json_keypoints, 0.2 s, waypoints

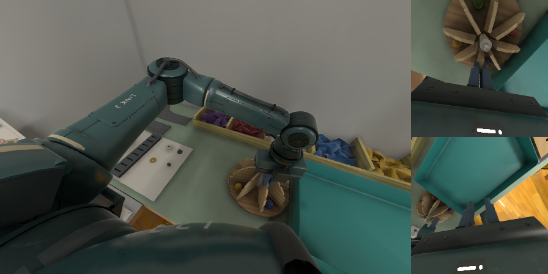R 360 -357 1101, -1 1 -100, -51 -86 0, 24. L 379 -41 936, 0 0 -100, 24 -97 0, 4. Base. Head 26 43. Camera 104 36 1325, 66 32 -68, 44 -90 0
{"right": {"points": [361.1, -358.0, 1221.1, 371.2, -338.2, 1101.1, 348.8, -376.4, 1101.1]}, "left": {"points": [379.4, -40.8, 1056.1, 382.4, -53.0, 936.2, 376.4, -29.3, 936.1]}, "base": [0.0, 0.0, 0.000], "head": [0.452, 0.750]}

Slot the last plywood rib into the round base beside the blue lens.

{"right": {"points": [361.2, -358.1, 1221.0, 371.3, -338.4, 1101.0, 349.0, -376.5, 1101.0]}, "left": {"points": [379.3, -40.8, 1049.1, 381.9, -51.1, 929.1, 376.9, -31.2, 929.1]}, "head": [0.450, 0.747]}
